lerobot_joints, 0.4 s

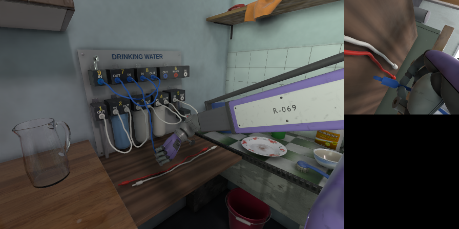R joints 10 67 146 60 -82 164, 666 78 69, 67 59 -46, -73 64 -23, 0, tips 17 39 104, 19 55 104, 6 34 81, -8 30 73, -17 30 64. Torso joints 708. Base. Camera 128 370 462, 77 -56 -31, -60 -80 -3
{"j1.pos": 10.4, "j2.pos": 66.7, "j3.pos": 146.2, "j4.pos": 60.2, "j5.pos": -81.8, "j6.pos": 163.7, "grip.pos": 0, "thumb_x.pos": 17.4, "thumb_y.pos": 39.0, "thumb_z.pos": 103.6, "index_x.pos": 19.3, "index_y.pos": 55.0, "index_z.pos": 104.1, "middle_x.pos": 6.5, "middle_y.pos": 33.7, "middle_z.pos": 81.2, "ring_x.pos": -8.3, "ring_y.pos": 30.1, "ring_z.pos": 72.9, "little_x.pos": -16.8, "little_y.pos": 30.4, "little_z.pos": 64.4, "t1.pos": 708.0, "forward.pos": 0.0, "left.pos": 0.0, "turn_left.pos": 0.0}

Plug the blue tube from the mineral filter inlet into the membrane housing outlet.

{"j1.pos": 11.2, "j2.pos": 68.8, "j3.pos": 123.5, "j4.pos": 61.4, "j5.pos": -82.3, "j6.pos": 156.4, "grip.pos": 0, "thumb_x.pos": 21.3, "thumb_y.pos": 62.1, "thumb_z.pos": 85.4, "index_x.pos": 25.1, "index_y.pos": 33.4, "index_z.pos": 82.8, "middle_x.pos": 6.5, "middle_y.pos": 32.0, "middle_z.pos": 74.8, "ring_x.pos": -8.2, "ring_y.pos": 28.5, "ring_z.pos": 66.8, "little_x.pos": -15.7, "little_y.pos": 30.0, "little_z.pos": 59.5, "t1.pos": 708.1, "forward.pos": 0.0, "left.pos": 0.0, "turn_left.pos": 0.0}
